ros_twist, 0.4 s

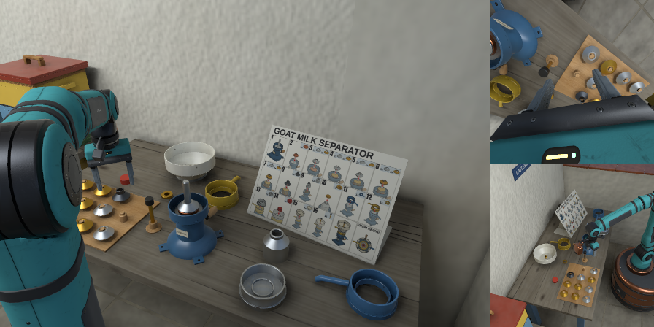R 506 338 184, 0 -1 -100, -71 71 -1, 74. Camera -103 -331 724, 79 35 -50, 41 -91 0

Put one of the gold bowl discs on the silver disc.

twist: {linear: {x: -0.054, y: 0.190, z: -0.119}, angular: {x: 0.00, y: 0.00, z: 0.00}}
gripper: {position: 0.074}
